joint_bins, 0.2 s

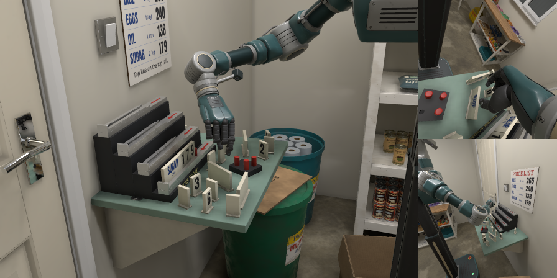R joints 45 30 -68 91 93 -77 -82, 396 9 912, -4 6 -100, -63 77 7, 20, tips 15 22 124, 15 72 126, 7 43 74, -10 40 66, -21 39 60. Torso joints 844. Base. Camera 128 951 1331, 29 -88 -37, -95 -30 -4

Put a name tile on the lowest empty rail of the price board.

137 105 113 116 128 99 95 53 128 128 128 128 128 128 128 128 128 128 128 128 128 128 128 128 128 128 128
